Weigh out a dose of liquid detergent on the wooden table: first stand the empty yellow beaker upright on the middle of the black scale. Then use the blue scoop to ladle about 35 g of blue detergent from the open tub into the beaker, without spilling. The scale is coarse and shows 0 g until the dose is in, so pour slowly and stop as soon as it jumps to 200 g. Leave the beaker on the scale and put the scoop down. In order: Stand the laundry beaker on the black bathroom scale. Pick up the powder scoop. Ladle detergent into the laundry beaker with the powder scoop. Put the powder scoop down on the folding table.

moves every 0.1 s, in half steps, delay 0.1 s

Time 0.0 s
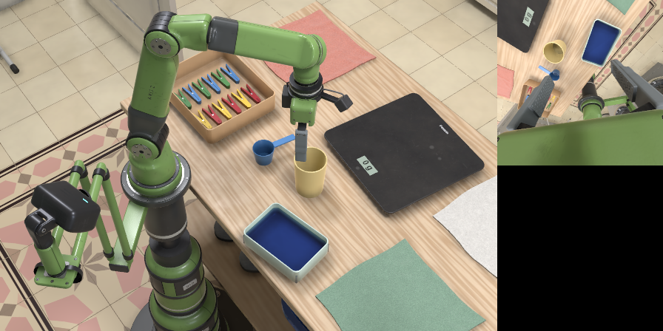C551 R518802508500600500483500401104

hold
R501506504
R499514510499504497500
R500528521498508493500
R500544532495512488500
R501560542494514486500
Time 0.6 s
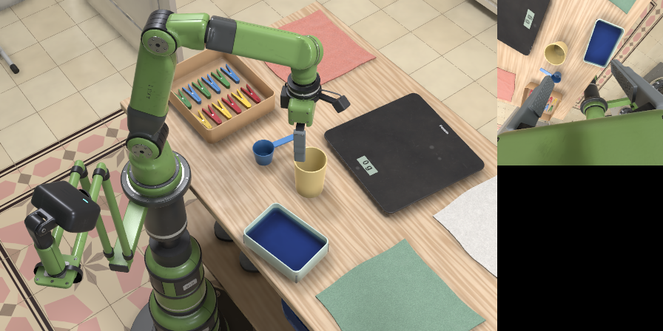C551 R518806510503600499480500402104

R503572551495516484500
R501576555495518482500
R501580557494520479500
R501580557494520479500
R501578555494520479500
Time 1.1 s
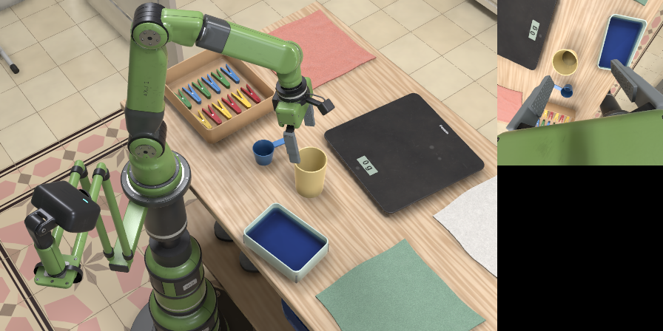C551 R519825523517598491465498406104

R503572551495520482500
R501566549497518484500
R501550536498514487500
R500534525499508491500
R500518513499506496500
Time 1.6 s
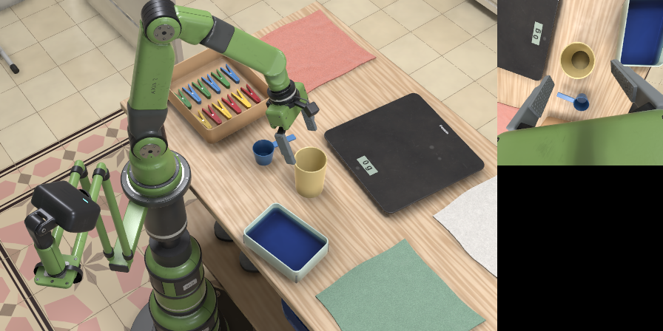C551 R519840535529594484452499412104

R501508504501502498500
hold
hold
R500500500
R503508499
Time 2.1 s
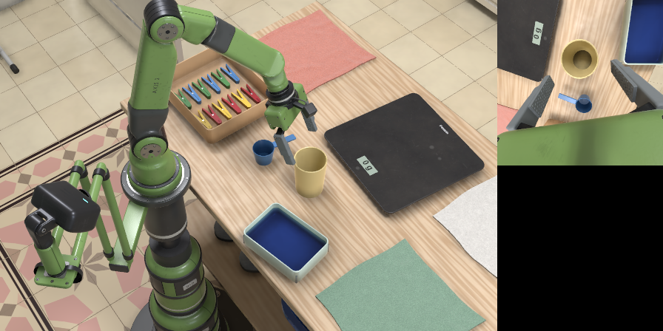C551 R520842536530594483451500413104

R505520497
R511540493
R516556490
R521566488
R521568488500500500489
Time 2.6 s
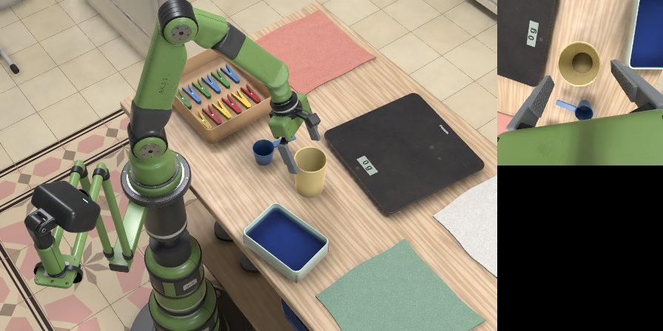C551 R522849534530594483451500413104

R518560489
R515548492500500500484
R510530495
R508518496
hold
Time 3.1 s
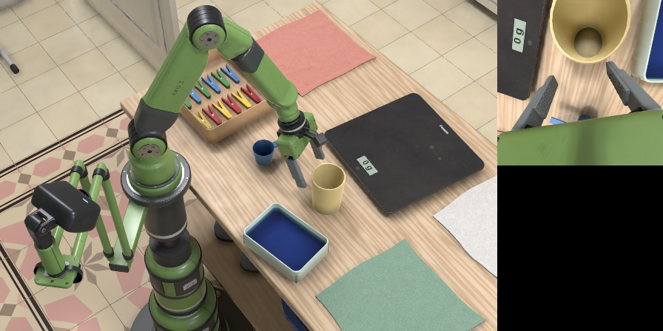C551 R526863532529594483451500413088

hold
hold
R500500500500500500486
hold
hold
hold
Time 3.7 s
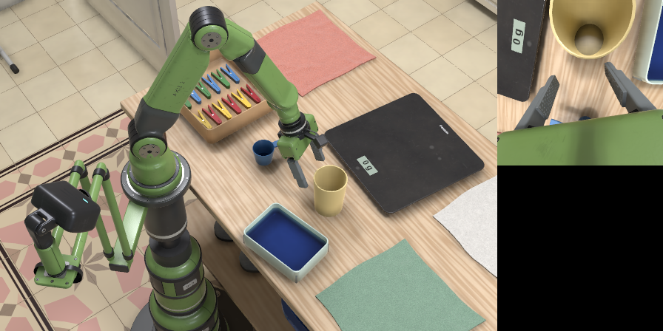C551 R526864532530594483451500413076

hold
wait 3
R499500497500504500530
R495500494500508500500
R495500490500512500500
R494500486500516500500
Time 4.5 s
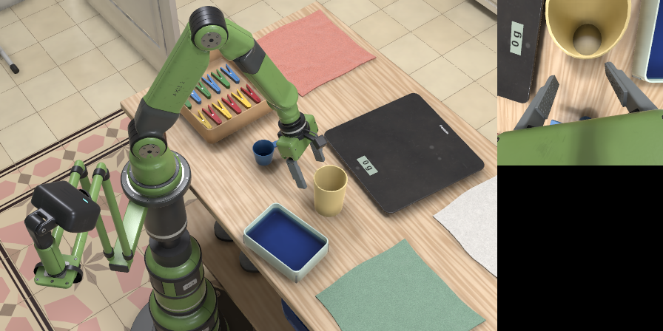C551 R526864531529594482448500415090

R498500479500518500500
R504500474500518500500
R523500467500514500500
R540500460500508500495
R549498457
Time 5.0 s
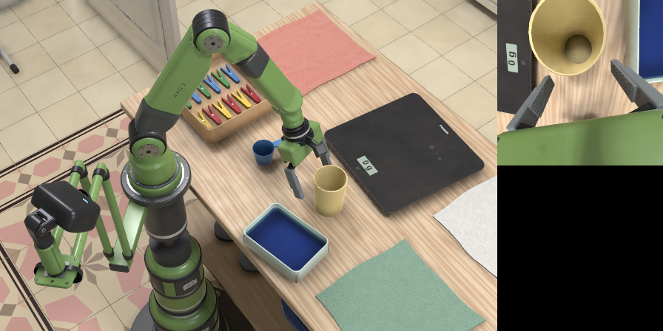C551 R528864525526594479437500423104

R546500460498500499492
R536498472
R522500484
hold
hold
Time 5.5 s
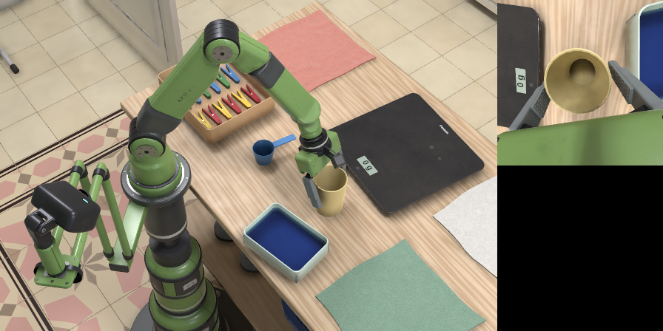C551 R536864517526594478436500423096

hold
R500500500500500500478
hold
hold
hold
hold
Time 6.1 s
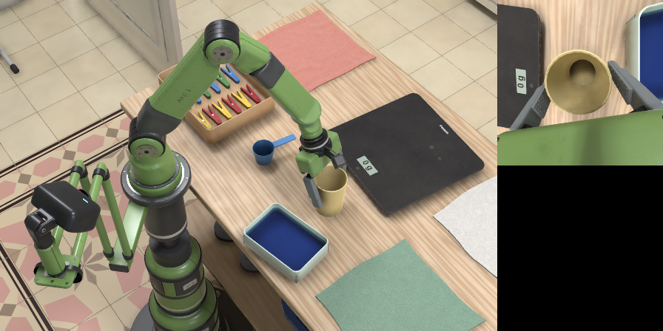C551 R536864517526594478436500423089

hold
hold
R500500500500500500494
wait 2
R502492501
R503480503500498500500
R507460504
R510446507500496500500
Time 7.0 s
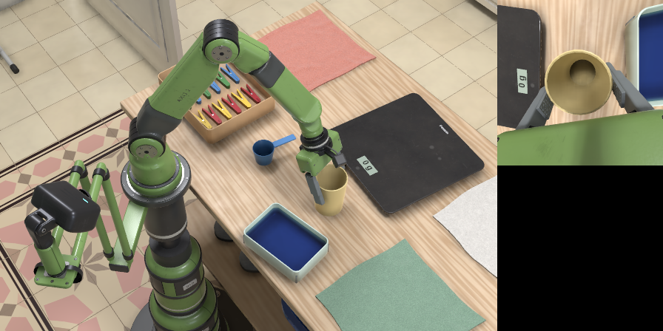C551 R537862517526594478437500423079

R517434514500492500500
R525430520501488498500
R538440531501484498500
R553460544500478500500
R570480556500472500500
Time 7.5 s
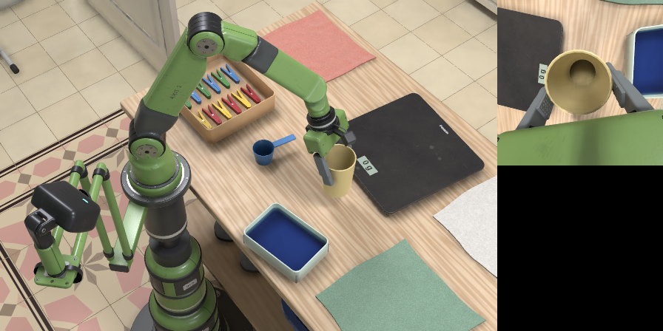C551 R542847521528594480443500418079

R580492565500468500500
R586500571500464500500
R588504574500464500500
R590506573501464498500
R588506572501464498500
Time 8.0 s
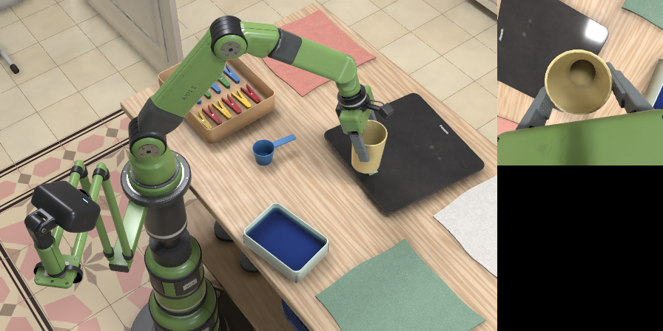C551 R562845537532594488468499405079

R587508570501464498500
R579512567501468498500
R567522555501474498500
R552532542501482498500
R535540528500488500500
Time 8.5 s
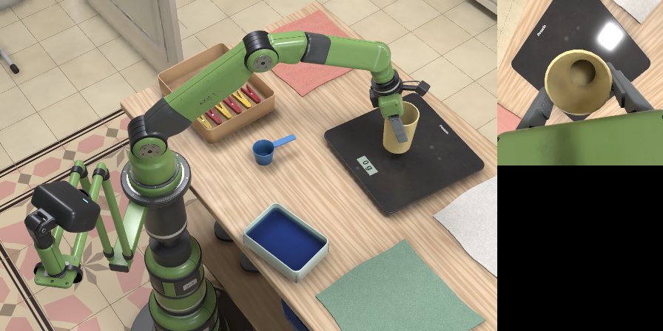C551 R582848554534594498495500400079

R522540517
R512534508
R505524504
R502514501
hold
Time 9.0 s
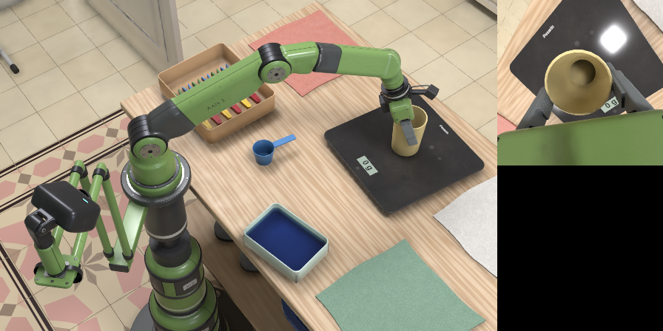C551 R588856558534594500501500400079

R500502500
R500500500
hold
hold
R500500500500500500525
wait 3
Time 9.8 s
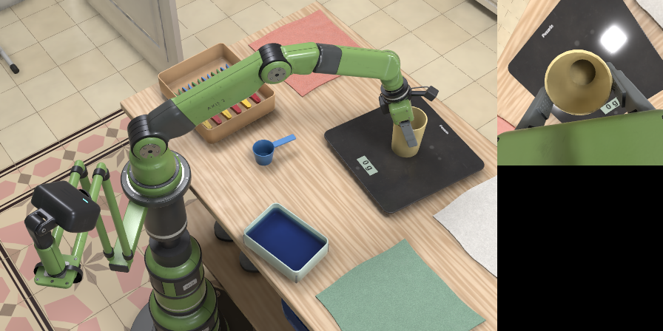C551 R588858558534594500501500400085

hold
hold
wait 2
R496492499
R492478499
R485456500
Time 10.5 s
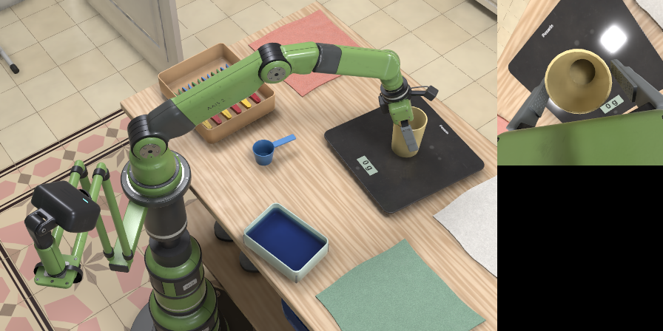C551 R588857558534594500501500400104

R477440499
R466428500501498503500
R458428501500498506495
R447450502496494511500
R436476503494492519488
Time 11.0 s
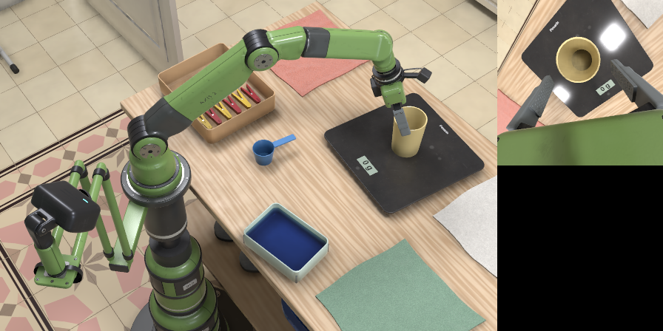C551 R580841558532595500502500400104

R425502506493488527500
R418520508492486531492
R412532508491486535500
R412532506491486535493
R412532508491486535500
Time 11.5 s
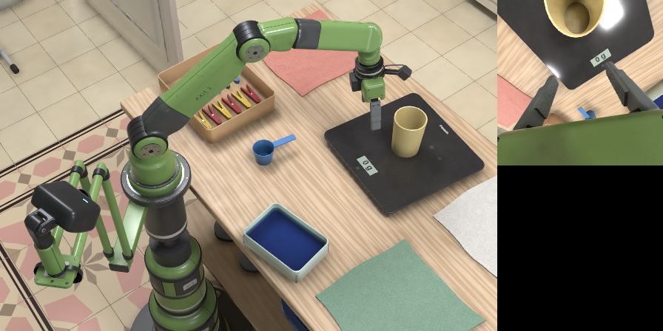C551 R560844560508600497513496401083

R412530506491484535493
R410530505490484537500
R412530506490484537493
R412530506491486535500
R415528504491486535493
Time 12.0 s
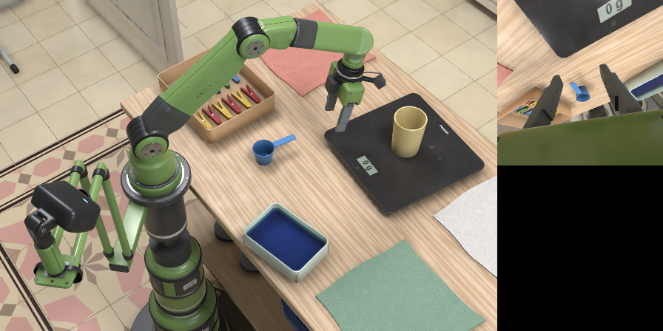C551 R538851562479597488528495404065

R415526504491486535500
R415524504491486535495
R423522505492486531500
R434518504493488527500
R453514504496492520500
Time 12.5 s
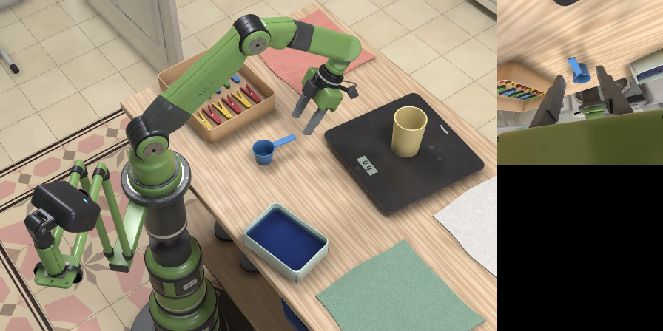C551 R518857563454586478541498409054

R468510500496496513500
R485504500498498506500
R496500501499498502497
hold
R500500500
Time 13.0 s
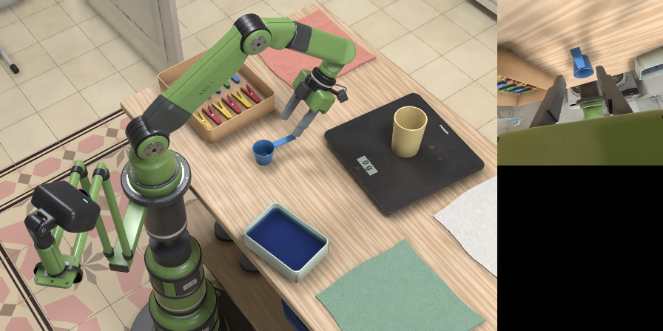C551 R512859564448582475544500410051

hold
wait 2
R498508499
R494520498500500500494
R487536494
R483548493500500500485
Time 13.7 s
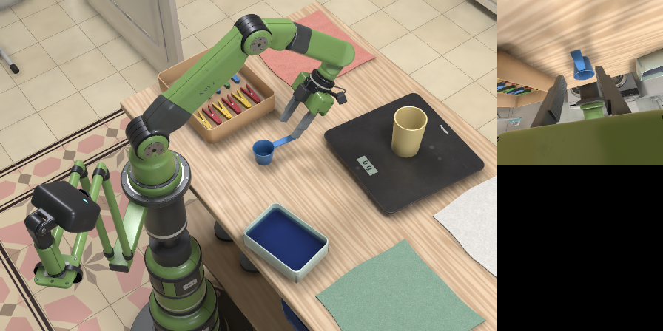C551 R511862563449582475544500410051

R485552493
R489546496500500500493
R496532499
R498520499
hold
